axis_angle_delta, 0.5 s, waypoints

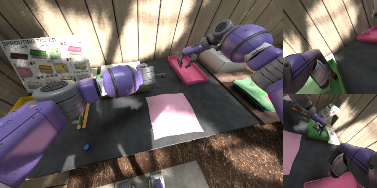R 609 -381 133, 0 0 -100, 57 82 0, 19, tips 15 30 124, 21 64 125, 4 64 125, -13 64 122. L 629 -133 76, 33 -10 -94, -94 -1 -33, 0, tips 21 -44 81, 17 -47 124, 6 -43 75, -10 -40 66. Base. Camera 169 -16 480, 61 -13 -78, -21 -98 0

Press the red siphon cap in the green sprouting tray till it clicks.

right position: 0.0 0.0 0.0; gripper: 1.9; thumb: 0.0 0.0 0.0; index: 0.0 0.0 0.0; middle: 0.0 0.0 0.0; ring: 0.0 0.0 0.0
left position: 0.1 0.0 -0.8; thumb: 0.0 0.0 0.0; index: -0.1 -0.1 0.1; middle: 0.0 0.0 0.1; ring: 0.0 0.0 0.0
